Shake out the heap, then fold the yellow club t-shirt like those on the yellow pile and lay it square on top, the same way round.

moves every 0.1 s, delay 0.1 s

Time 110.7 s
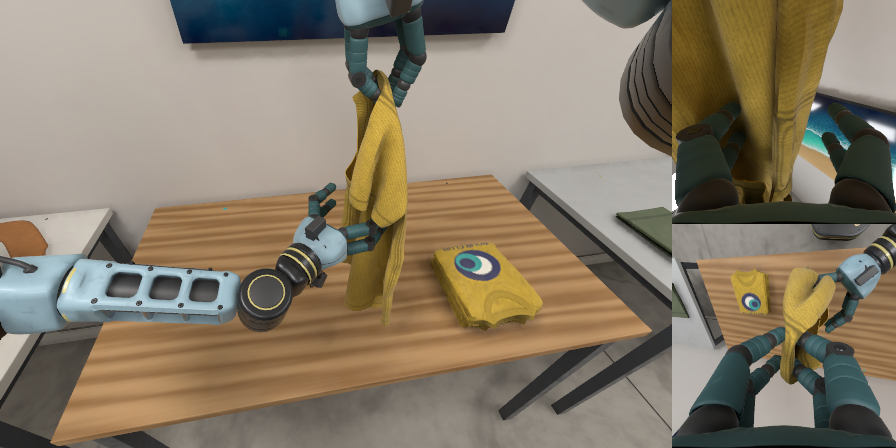C542 R517529347525596512404526487000t518497632i519511632m481506632r481492633e546505283 L509579350558496582418500558094t519555632i519445632m481445631r481555632e406560290 E497542

L503499502
L503499501
hold
hold
hold
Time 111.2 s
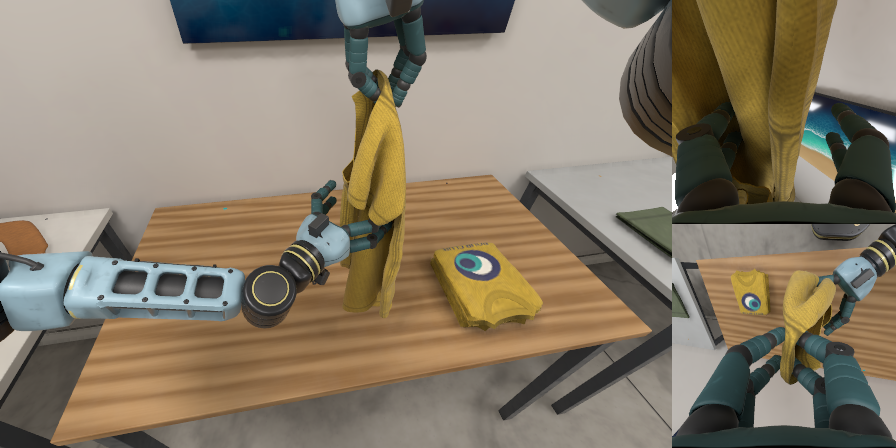C542 R517529347525596512404526487000t518497632i519511632m481506632r481492633e547504283 L510579351558496582418500558100t519558631i519442631m481442631r481558632e407560290 E497542

hold
hold
hold
hold
hold
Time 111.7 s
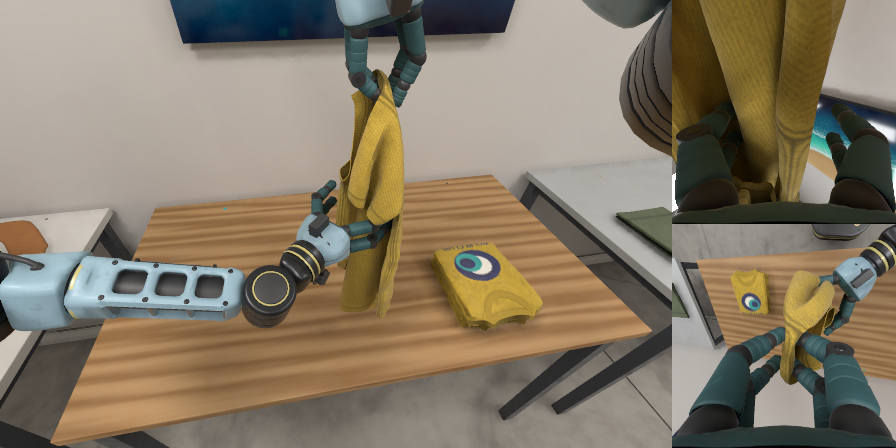C542 R517529347525596512404526487000t518497632i519511632m481506632r481492633e547505283 L510579351558496582418500558100t519558631i519442631m481442631r481558632e407560290 E497542

hold
hold
hold
hold
hold
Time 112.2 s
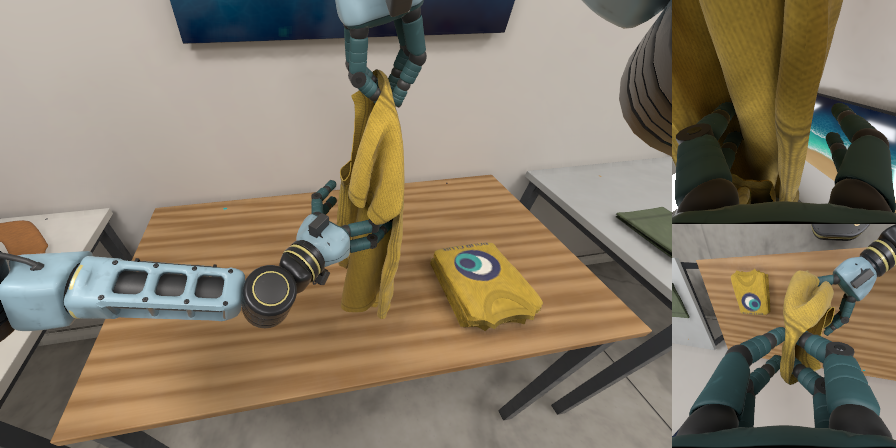C542 R517529347525596512404526487000t518497632i519511632m481506632r481492633e547505283 L510579351558496582418500558100t519558631i519442631m481442631r481558632e407560290 E497542

hold
hold
hold
hold
hold
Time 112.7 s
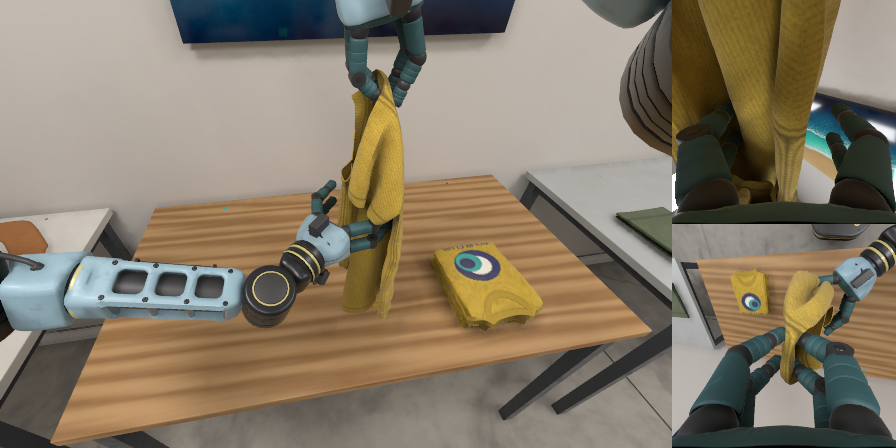C542 R517529347525596512404526487000t518497632i519511632m481506632r481492633e547505283 L510579351558496582418500558100t519558631i519442631m481442631r481558632e407560290 E497542

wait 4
L500500498500500499500t500501500i500499500r500501500
L499500496t500496500i500506501m500507501r500494501
L499499494t500498500i500502500m500502500r500498500
L498499491500499500500t500493501i500511502m500511502r500489502
L498499490t500500499i500501499m500500499r500499499
L497499489500498500500t500493501i500509501m500510501r500491501
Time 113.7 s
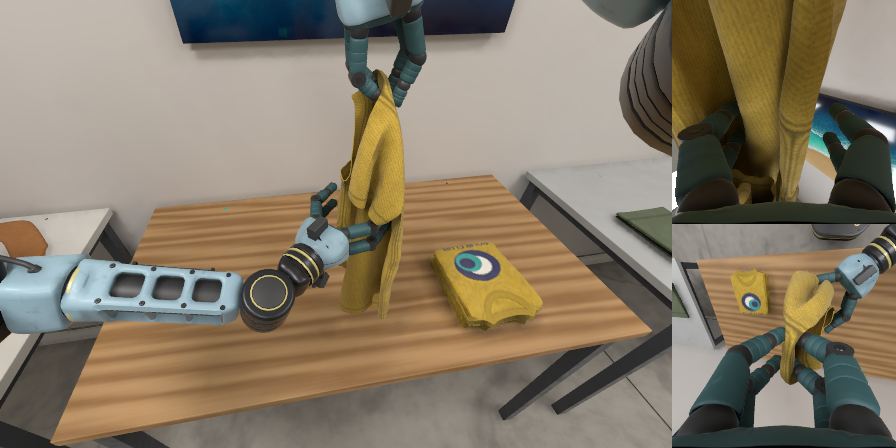C542 R517529347525596511404526487000t518497632i519511632m481506632r481492633e547505283 L509579349557496582418500557089t519553632i519448633m481449632r481552633e406560290 E497542

L497499489500498500500t500501499i500498498m500498498r500502498
L497499489500498500500t500494501i500508501m500508501r500493501
L497499490500498500500t500502499i500497499m500497499r500503499
L497499491500498500500t500495500i500507500m500508500r500492500
L497499492500497500500t500499499i500499499m500498499r500501499
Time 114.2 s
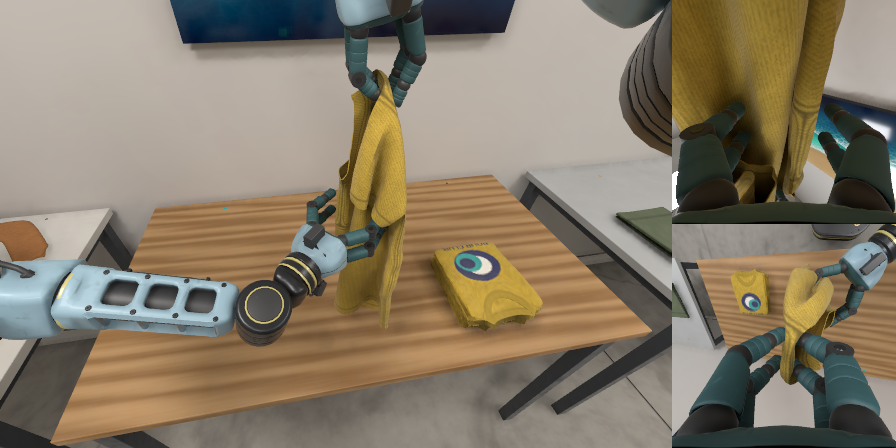C542 R517529347525596511404526487000t518497632i519511632m481506632r481492633e547505283 L508579345555496584416501555084t519551632i519451632m481452632r481549632e405560289 E497542

L498499492500497500500t500493500i500510500m500511500r500490500
L498498492500497500500t500498499i500501499m500500499r500499499
L498498492500497500500t500493500i500511500m500511500r500489500
L498498492500497500500t500497500i500501499m500500499r500499499
L497499493500496500500t500492500i500511499m500512499r500489499
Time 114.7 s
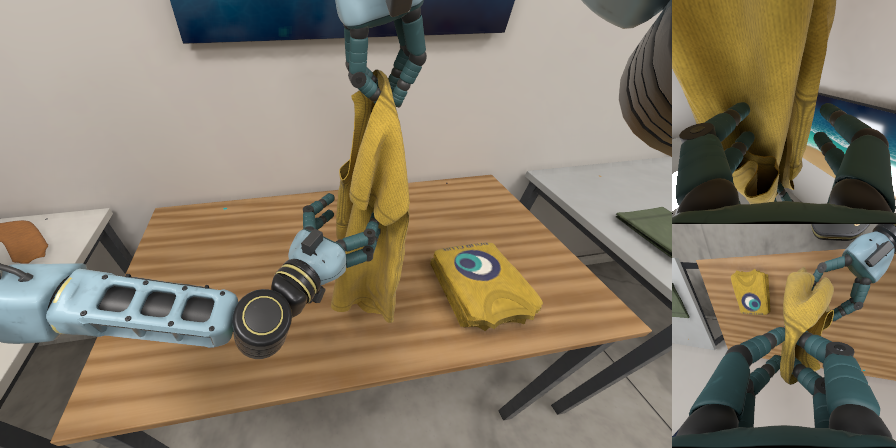C542 R517529347525596511404526487000t518497632i519511632m481506632r481492633e546505283 L507579343551497586414501551068t519543631i519459632m481460631r481541632e405560289 E497542

L497499493500496500500t500497500i500501500m500501500r500499500
L498499493500496500500t500492500i500512499m500512499r500488499
L498499493500497500500t500497500i500501500m500499500r500499500
L498499494500497500500t500492500i500512499m500512499r500488499
L498499494500496500500t500497500i500501500m500500501r500499500
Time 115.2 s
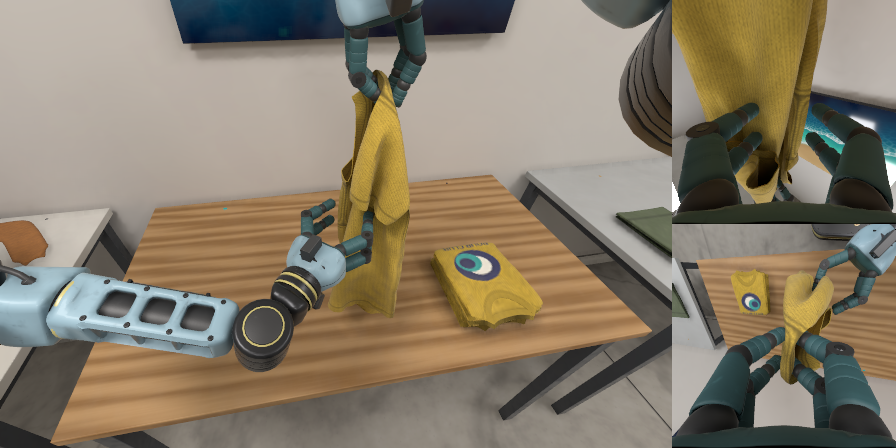C542 R517529347525596511404526487000t518497632i519511632m481506632r481492633e546505283 L505579340547497588412501547053t519536631i519467631m481467631r481533631e406561289 E497542

L498499494501496500500t500493499i500510499m500511499r500490499
L498499495501496500500t500497500i500500501m500500501r500500501
L498499496500497500500t500493499i500510498m500510498r500490498
L498499496500497500500t500497500i500500501m500500501r500500501
L498499496500497500500t500494499i500510498m500510498r500490498
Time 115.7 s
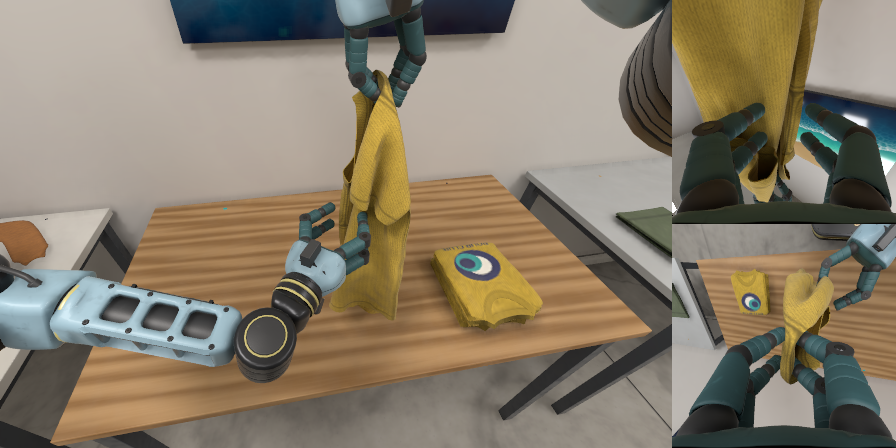C542 R517529347525596511404526487000t518497632i519511632m481506632r481492633e546505283 L504578339543497590410501543036t519528630i519475630m481475631r481525630e407562290 E497542

Lt500498501i500499501m500499501r500502501
L500499498500498500500t500495499i500508498m500508498r500492498
L500499498t500501501i500496501m500496501r500504501
hold
hold
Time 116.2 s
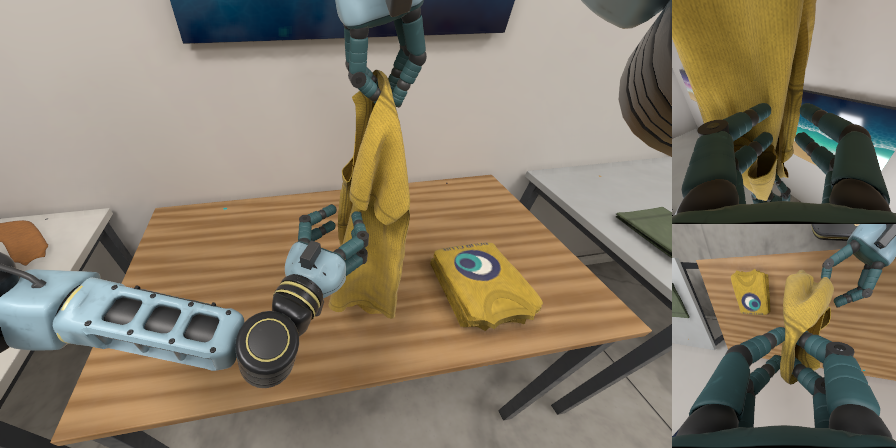C542 R517530347525596512404526487000t518497632i519511632m481506632r481492633e546505283 L503578338540497592408501540032t519525631i519477631m481477631r481523631e407562290 E497542

hold
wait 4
L499499499
L497499499500501500500m500499500
L495499499500502500500
L494500499500503500500
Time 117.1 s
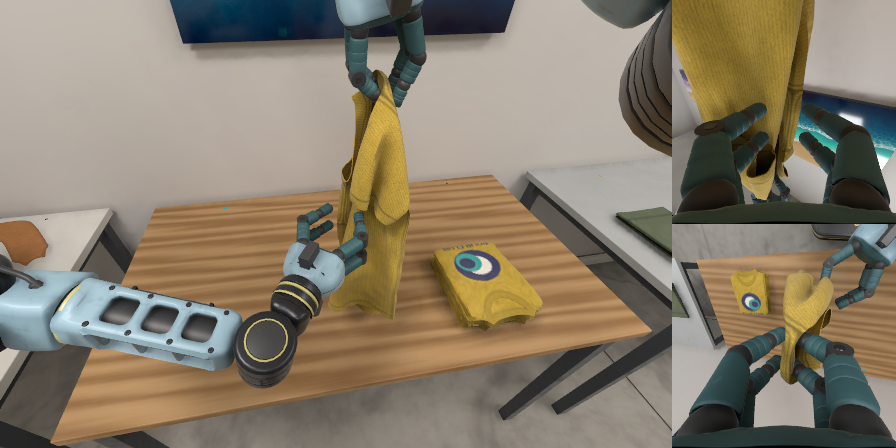C542 R517530347525596511404526487000t518497632i519511632m481506632r481492633e546505283 L503578338541497591409501541036t519526631i519474631m481474631r481526631e406562289 E497542

L492500499501503501500
L492500499501503501500i500499500r500501500
L492499500501503500500
L493499500500504500500
L494500500500504500500
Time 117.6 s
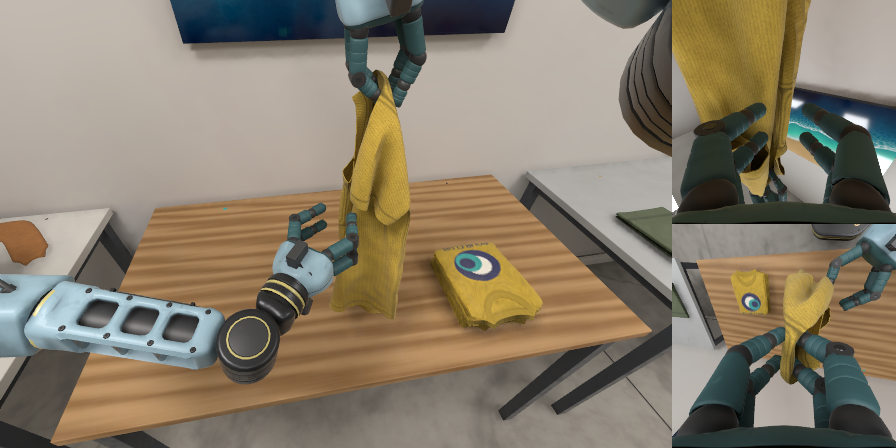C542 R517529347525596511404526487000t518497632i519511632m481506632r481492633e547505283 L500578339545496589411500545036t519526631i519473631m481474631r481526631e401561286 E497542

L495500500500504501500t500501500m500499500
L496500502500504500500
L497499504500503500500
L498499508500503500500
L499499510
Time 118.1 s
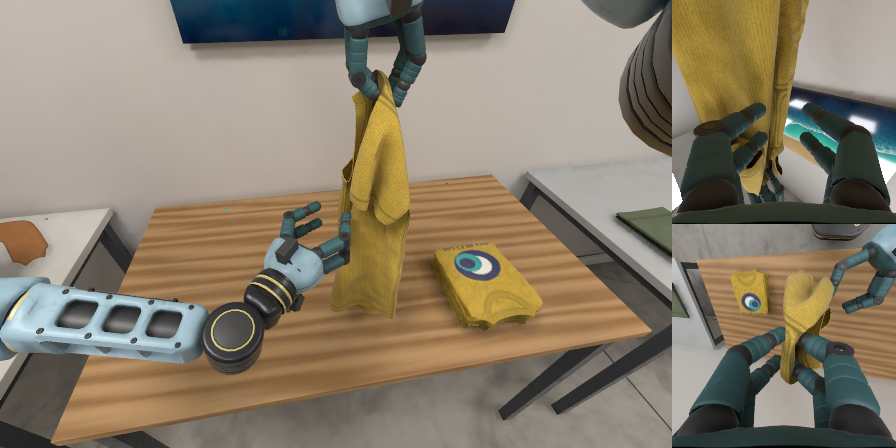C542 R517529347525596512404526487000t518497632i519511632m481506632r481492633e547505283 L498578340549496587413500550037t519527631i519473631m481473631r481527631e398560284 E497542

L499499511500502500500
L499499511500502500500
L501499508
L504499505
L508499502500499500500
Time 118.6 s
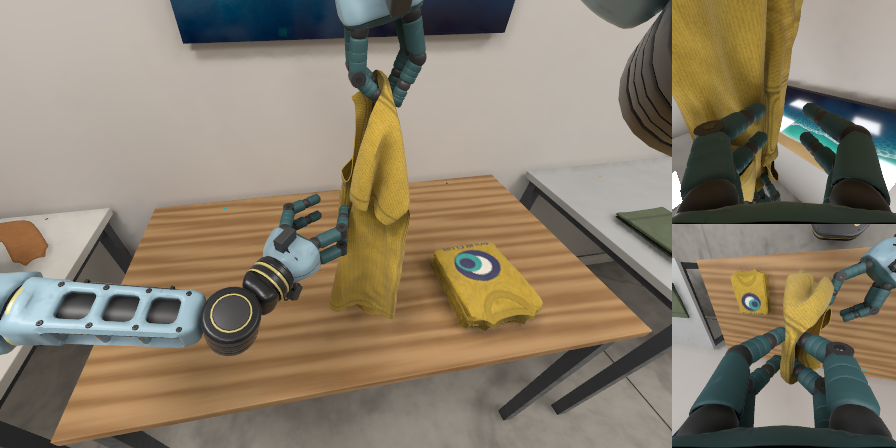C542 R517529347525596512404526487000t518497632i519511632m481506632r481492633e547505283 L498578344552496586414500552037t519527631i519473631m481473631r481527631e398559284 E497542

L512500501500498500500
L514500501
L513500502500498501500
L511499502500497501500
L507499502500497500500
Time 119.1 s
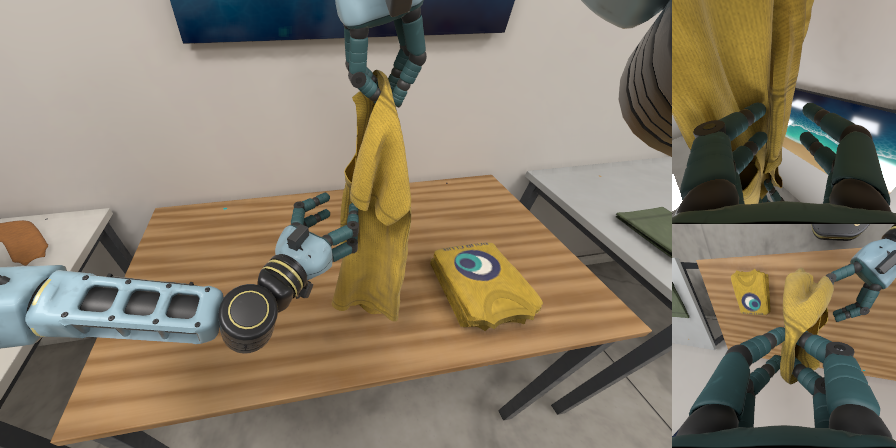C542 R517530347525596512404526487000t518497632i519511632m481506632r481492633e546505283 L502578346549497587413500549037t519527631i519473631m481473631r481527631e402560287 E497542

L505499503500496500500
L504499505500496500500
L504499506501496500500
L503500508500496500500
L502500508500496500500
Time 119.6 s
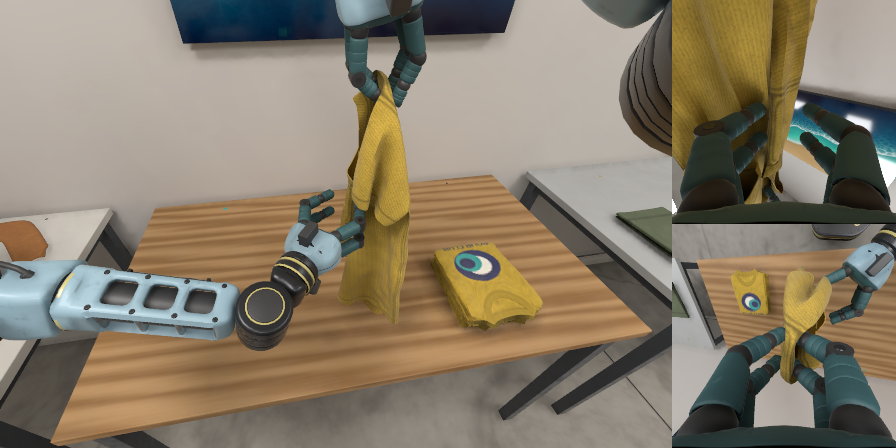C542 R517529347525596512404526487000t518497632i519511632m481506632r481492633e547505283 L504578348544496589410500544037t519527631i519473631m481473631r481527631e406560290 E497542

L501500507500497500500
L501499506500497500500
L500499505
hold
hold
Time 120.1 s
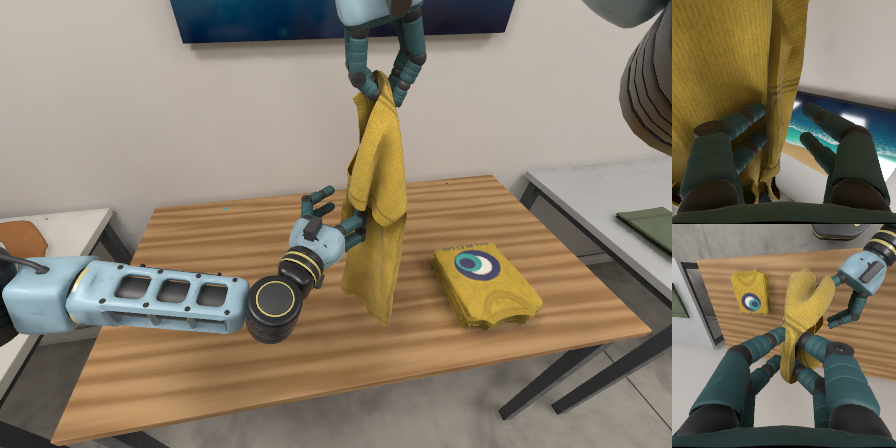C542 R517529347525596512404526487000t518497632i519511632m481506632r481492633e546505283 L504578351541497591409500541037t519527631i519473631m481473631r481527631e408560291 E497542

hold
hold
hold
hold
hold
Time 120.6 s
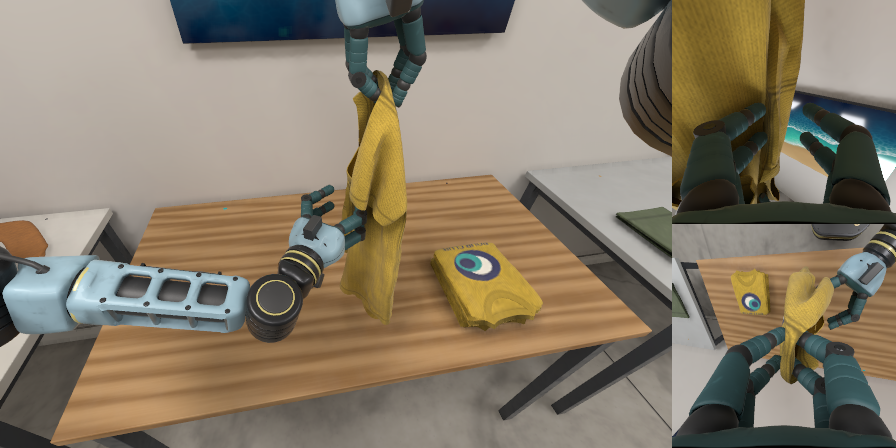C542 R517529347525596512404526487000t518497632i519511632m481506632r481492633e547505283 L504578351541497591409500541037t519527631i519473631m481473631r481527631e408560291 E497542

hold
hold
hold
hold
hold
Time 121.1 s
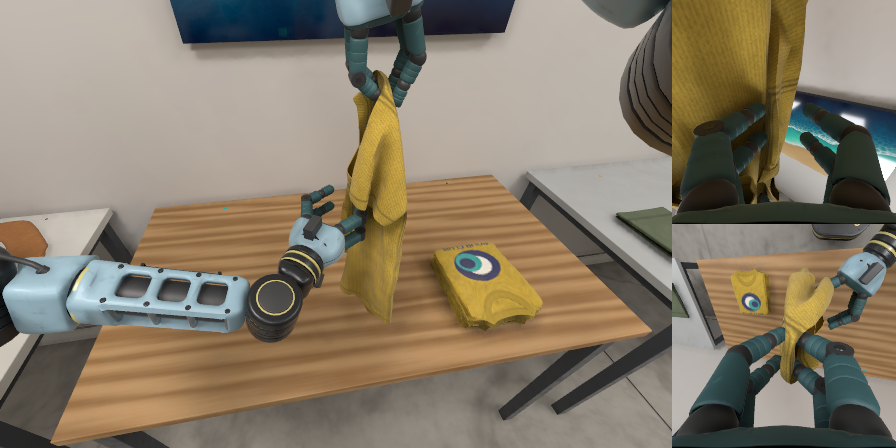C542 R517529347525596512404526487000t518497632i519511632m481506632r481492633e547505283 L504578351541497591409500541037t519527631i519473631m481473631r481527631e408560291 E497542

hold
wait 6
Lt500501500i500499500m500499500r500501500
L502499499
Lt500503500i500496500m500497500r500504500
L503499500i500497500
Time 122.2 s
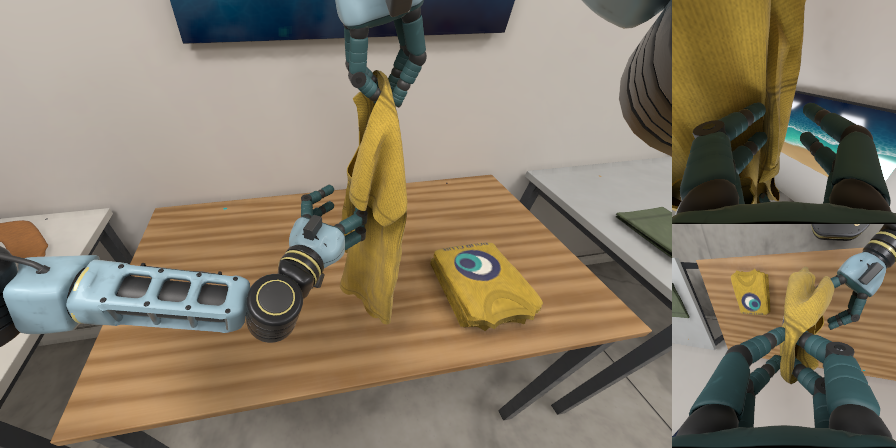C542 R517529347525596512404526487000t518497632i519511632m481506632r481492633e547505283 L504578351541497591409500541039t519528631i519472631m481472631r481528631e408560291 E497542

L504500500t500505500i500495500m500495500r500505500
L505500501i500496500r500504500
L505500501t500505500i500494500m500494500r500505500
L505499501t500504500r500504500
L505499500t500505500i500494500m500494500r500506500
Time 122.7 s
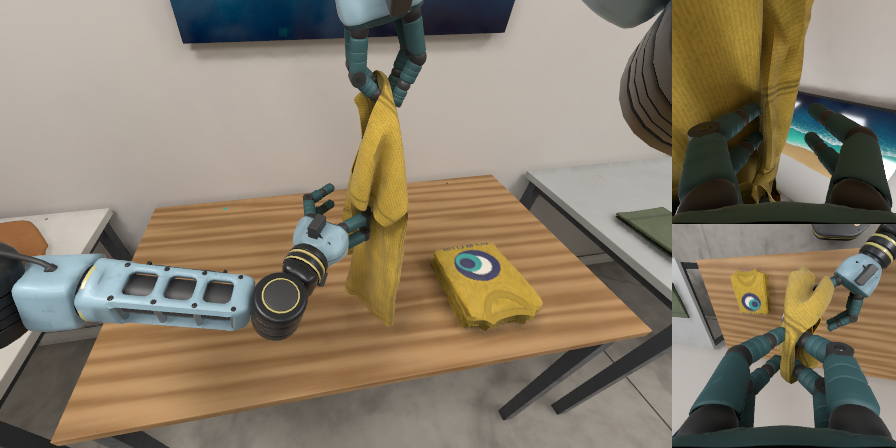C542 R517529347525596512404526487000t518497632i519511632m481506632r481492633e546505283 L505578352541497591409500541052t519534631i519466631m481466631r481534631e410561292 E497542

L505499501t500504500
L505499501t500505500i500495500m500495500r500506500
L505500501t500504500i500496500m500496500
L505500500t500505500i500494500m500494500r500506500
L505500500t500504500e506498503
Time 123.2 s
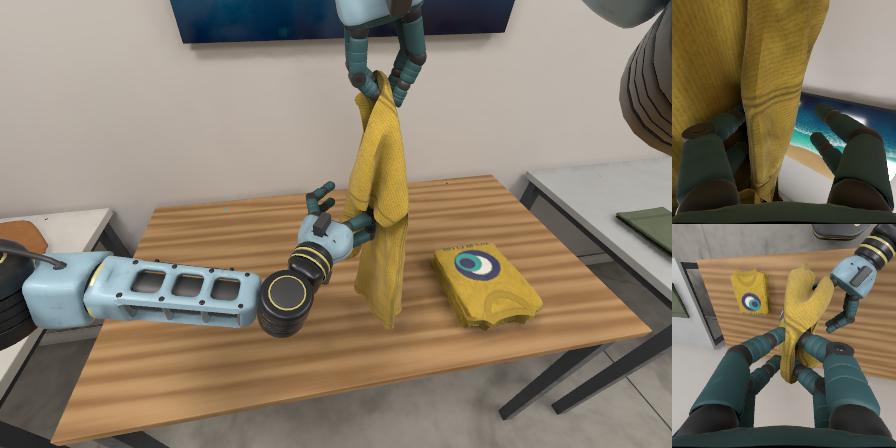C542 R517529347525596512404526487000t518497632i519511632m481506632r481492633e546504283 L507578353541497591409500541065t519541631i519460631m481460631r481540631e412561292 E497542

L505499501t500505500i500494500m500494500r500506500
L505499501
L505499501t500504500i500496500m500496500r500504500
L504499500
L503499500
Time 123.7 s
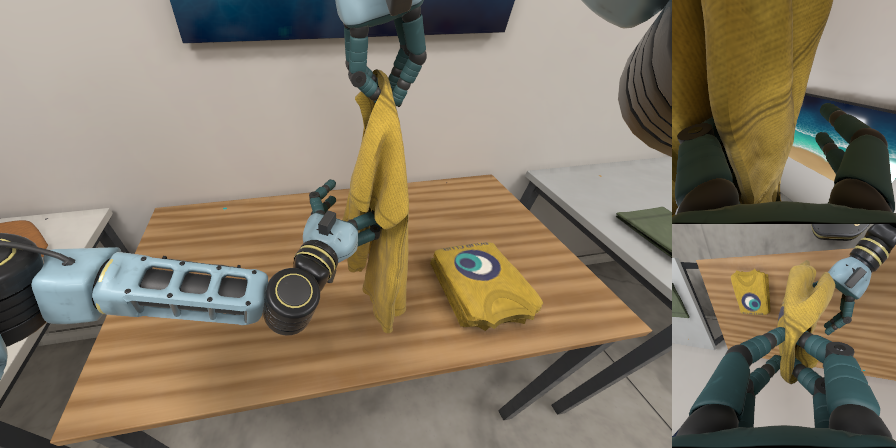C542 R517529347525596512404526487000t518497632i519511632m481506632r481492633e546505283 L509578354541497591409500541076t519547631i519454631m481454631r481546631e413560293 E497542

hold
hold
hold
hold
hold
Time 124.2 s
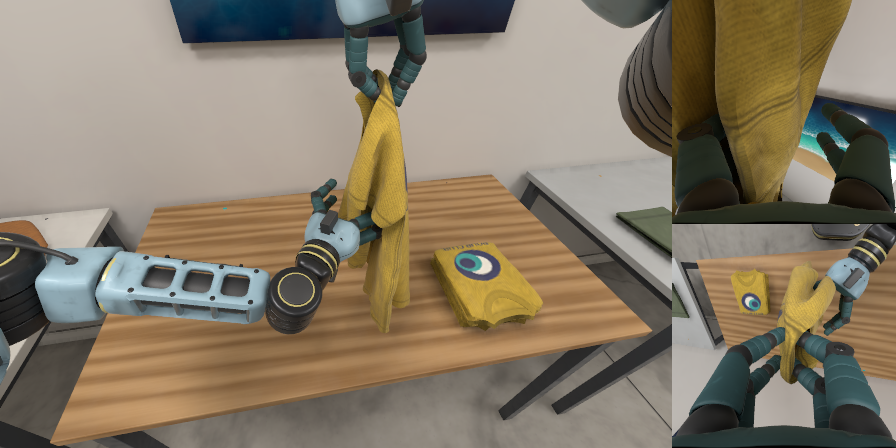C542 R517529347525596512404526487000t518497632i519511632m481506632r481492633e546505283 L509578354541497591409500541077t519547631i519453631m481453631r481547631e414560293 E497542

hold
hold
hold
hold
hold
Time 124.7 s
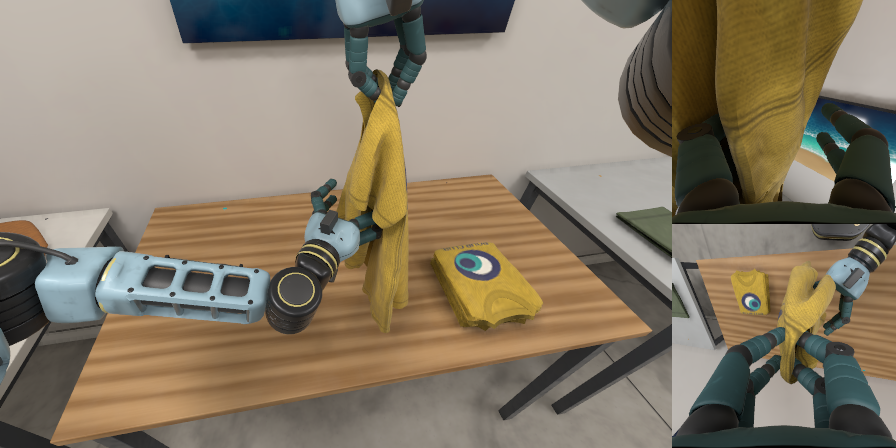C542 R517529347525596512404526487000t518497632i519511632m481506632r481492633e546505283 L509578354541497591409500541077t519547631i519453631m481453631r481547631e414560293 E497542

hold
hold
hold
hold
hold
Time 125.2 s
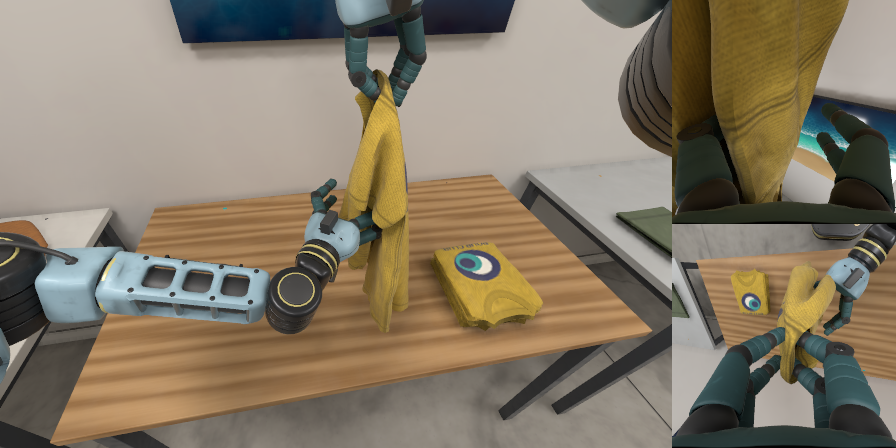C542 R517529347525596512404526487000t518497632i519511632m481506632r481492633e546505283 L509578354541497591409500541077t519547631i519453631m481453631r481547631e414560293 E497542

hold
hold
hold
hold
hold
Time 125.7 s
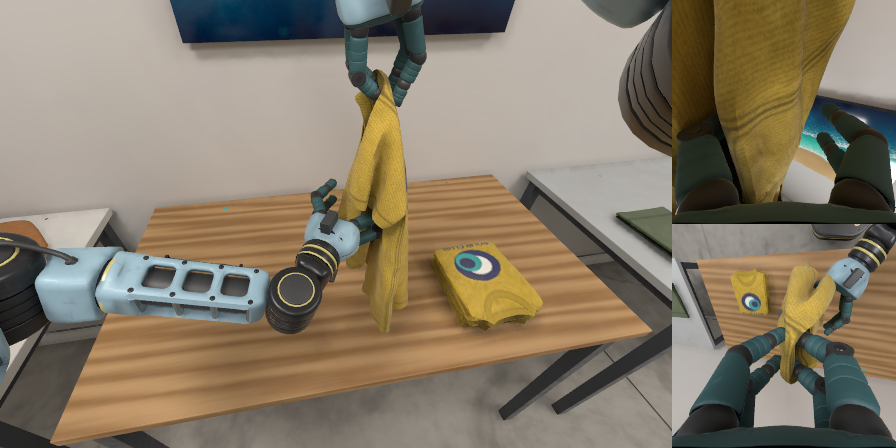C542 R517529347525596512404526487000t518497632i519511632m481506632r481492633e546505283 L509578354541497591409500541077t519547631i519453631m481453631r481547631e414560293 E497542

hold
hold
hold
hold
hold
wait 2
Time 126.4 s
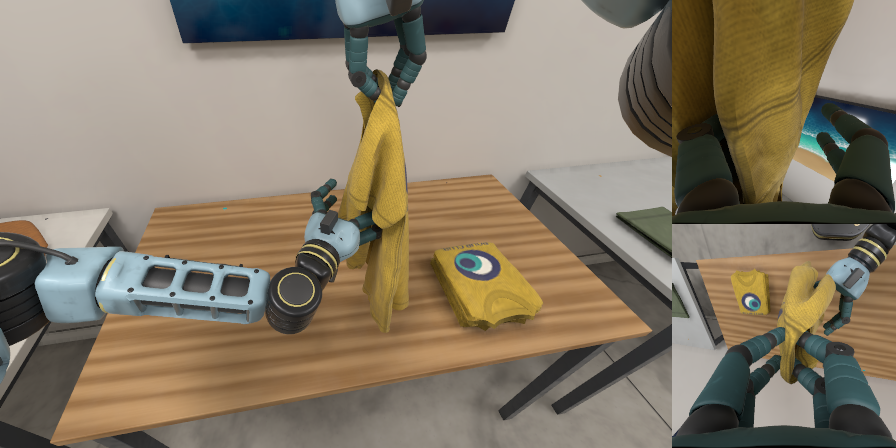C542 R517529347525596512404526487000t518497632i519511632m481506632r481492633e546505283 L509578354541497591409500541077t519547631i519453631m481453631r481547631e414560293 E497542

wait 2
Lt500499500i500501500m500501500r500499500
Lt500498500i500504500m500504500r500496500
L500499498t500493500i500512500m500511500r500488500
Lt500496500i500507500m500506500r500493500
L499499497t500485499i500522498m500522498r500478498
L499500496t500498500i500504500m500503500r500497500
L499500496t500499500i500501500
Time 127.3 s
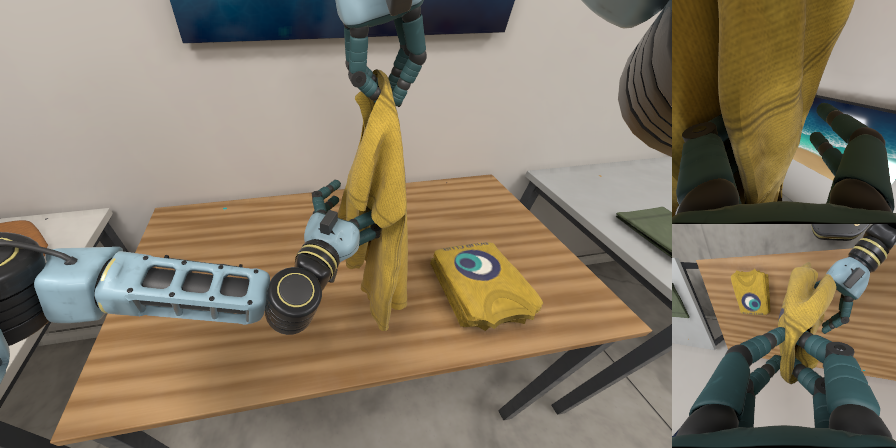C542 R517529347525596512404526487000t518497632i519511632m481506632r481492633e546505283 L509578354541497591409500541054t519537631i519467631m481467631r481533631e413560293 E497542

L499500496t500501500i500494500
L499499496i500499500m500500499r500501500
L499499496t500495500m500502500r500498500
L499499496t500497500i500505500m500505500r500495500
L498499496t500489498i500517497m500516497r500483497
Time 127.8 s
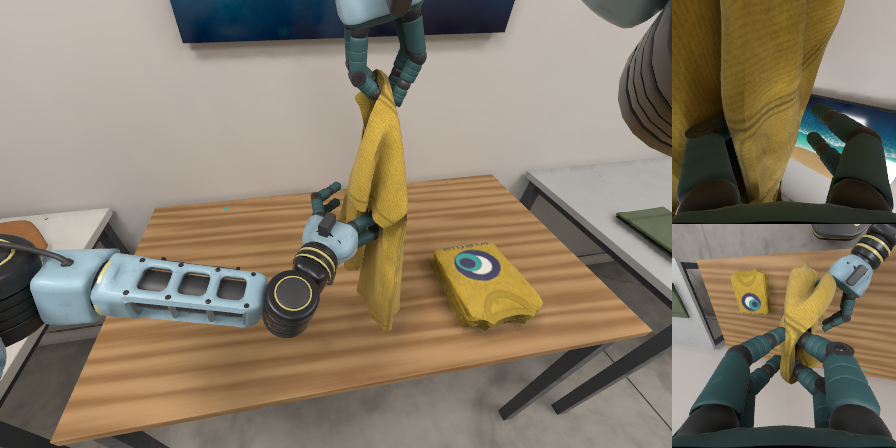C542 R517529347525596512404526487000t518497632i519511632m481506632r481492633e546505283 L508578352541497591409500541053t519536631i519466631m481466631r481534631e413560293 E497542

L498499496t500495500i500505500m500505500r500495500
L498499496t500495500i500504500m500504500r500496500
L499499496t500498500i500502500m500502500r500497500
L499500496t500490498i500514496m500514496r500485496
L499500496t500496500i500504500m500504500r500496500
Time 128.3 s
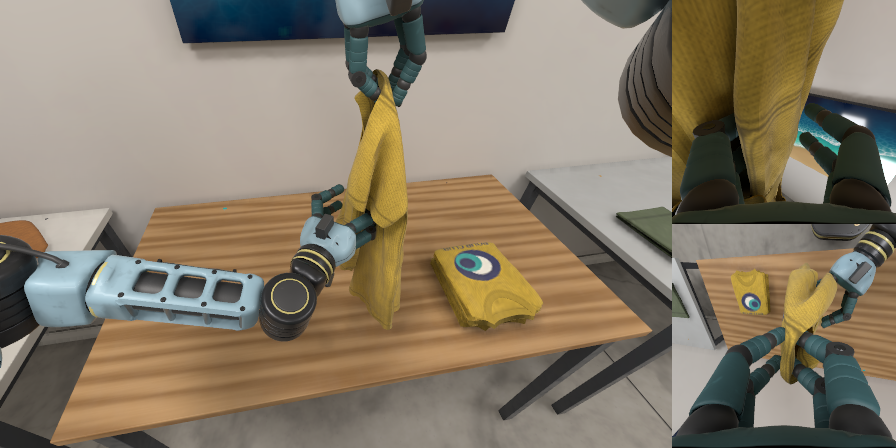C542 R517529347525596512404526487000t518497632i519511632m481506632r481492633e546505283 L508578351541497591409500541037t519528631i519475630m481475630r481525631e412560293 E497542

L498500496t500497501i500503501m500503501r500498501
Lt500498501
L499499497i500503500m500503500r500497500
Lt500489496i500516494m500517494r500483494
Lt500496499i500506498m500506498r500494498
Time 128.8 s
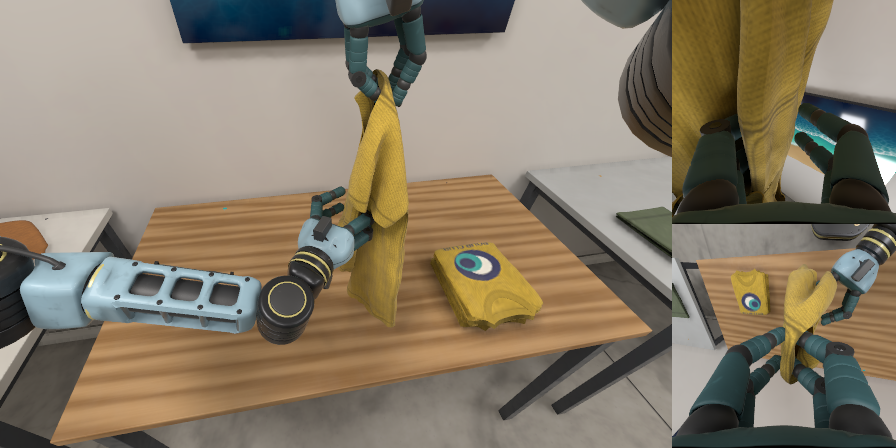C542 R517529347525596512404526487000t518497632i519511632m481506632r481492633e546505283 L507578350541497591409500541024t519521631i519481630m481481630r481519631e411560292 E497542

Lt500501501i500497501m500498501r500503501
Lt500503502
L500499498i500493503
hold
hold
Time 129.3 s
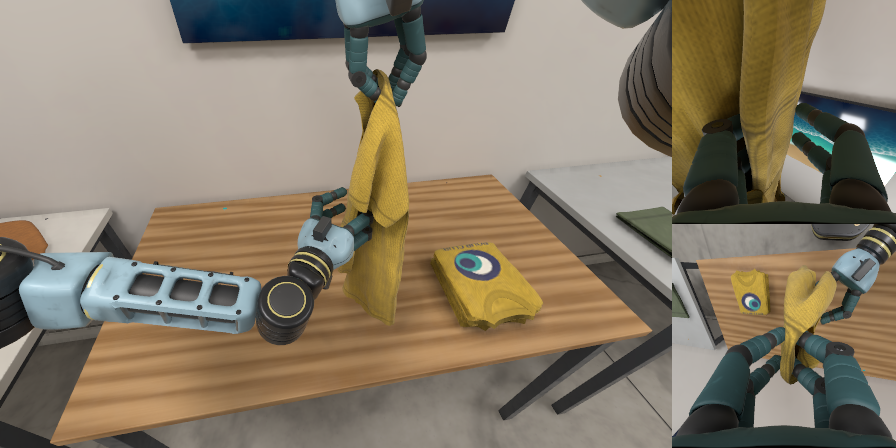C542 R517529347525596512404526487000t518497632i519511632m481506632r481492633e546505283 L507578350541497591409500541021t519519631i519482631m481482630r481518631e411560292 E497542

hold
hold
hold
hold
hold
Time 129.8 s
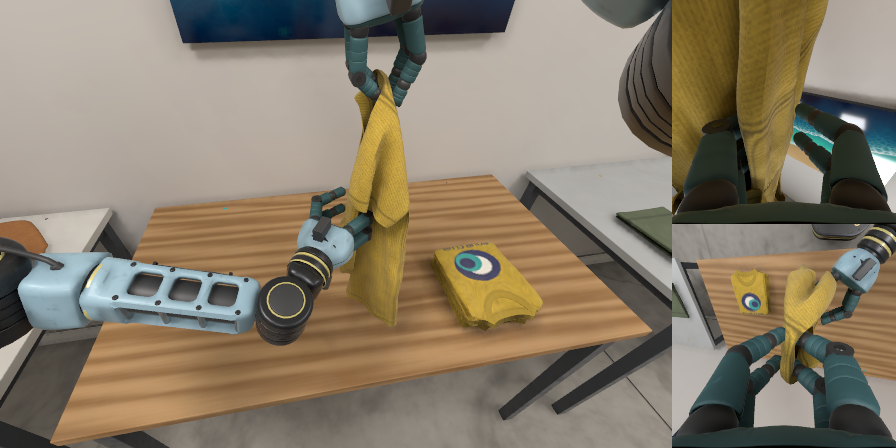C542 R517529347525596512404526487000t518497632i519511632m481506632r481492633e546505283 L507578350541497591409500541022t519519631i519481631m481482631r481519631e411560292 E497542

hold
hold
hold
hold
hold
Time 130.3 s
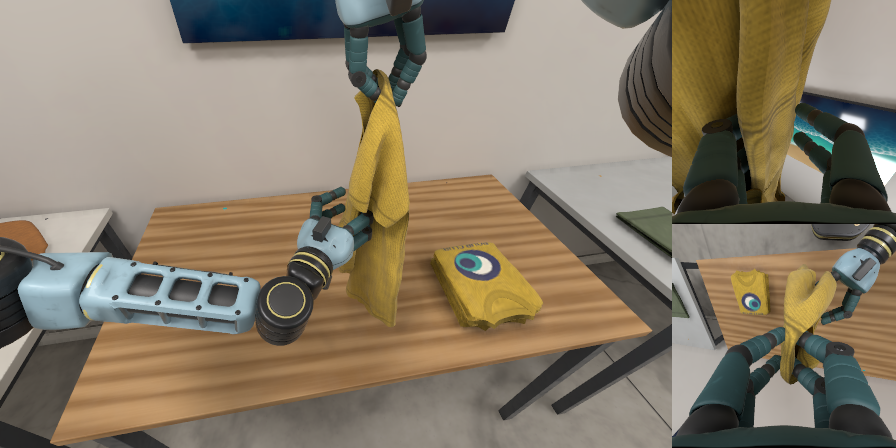C542 R517529347525596512404526487000t518497632i519511632m481506632r481492633e546505283 L507578350541497591409500541022t519519631i519481631m481482631r481519631e411560292 E497542

hold
hold
hold
hold
hold
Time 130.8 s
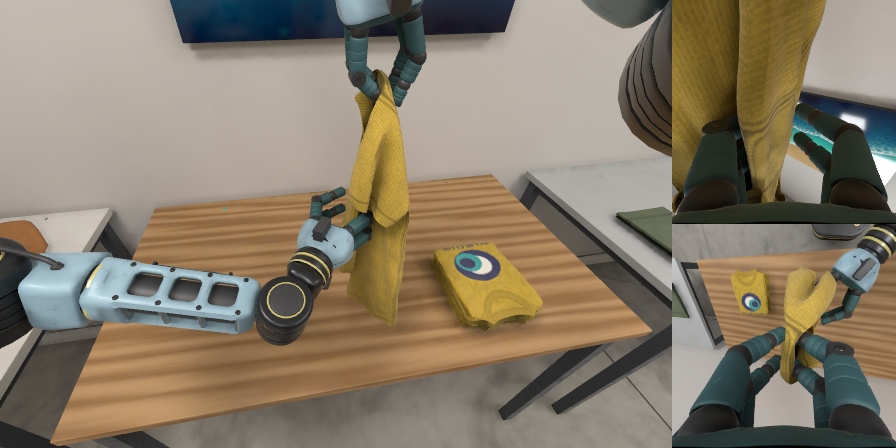C542 R517529347525596512404526487000t518497632i519511632m481506632r481492633e546505283 L507578350541497591409500541022t519519631i519481631m481482631r481519631e411560292 E497542

hold
hold
hold
hold
hold
